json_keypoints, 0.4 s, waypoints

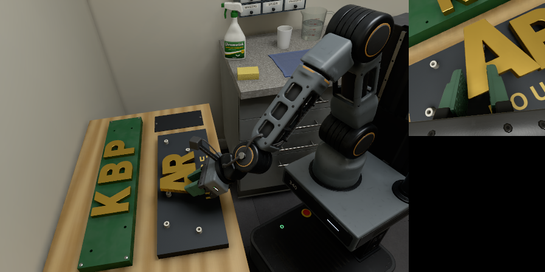R 510 -82 942, 65 -48 -60, -60 -80 0, 27. Base. Camera 654 380 1523, -29 -70 -65, -89 45 -9
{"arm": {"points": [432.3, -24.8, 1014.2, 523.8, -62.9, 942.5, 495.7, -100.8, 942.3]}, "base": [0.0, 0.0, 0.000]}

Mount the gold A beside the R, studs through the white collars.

{"arm": {"points": [431.3, -24.2, 1002.4, 515.0, -73.2, 931.0, 503.1, -89.3, 930.9]}}
